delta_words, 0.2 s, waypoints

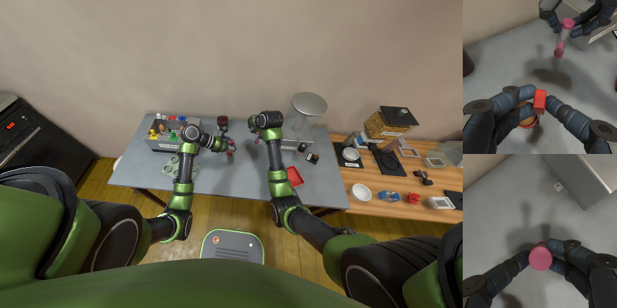R 145 649 535, 22 93 28, 79 0 -62, 15, tips 0 -17 145, 12 15 146, -12 15 146. L 2 635 458, 53 68 51, 69 0 -72, 7, tips 0 12 145, 12 -12 147, -12 -11 147. Base. Camera 808, 0 85 53, 100 0 0

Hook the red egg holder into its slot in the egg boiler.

R right 0 close 15t500511496i500489496m500489496 L left 29 up 56 away 17 ccw 11 close 7t500487494i500512495m500512495 B500500500
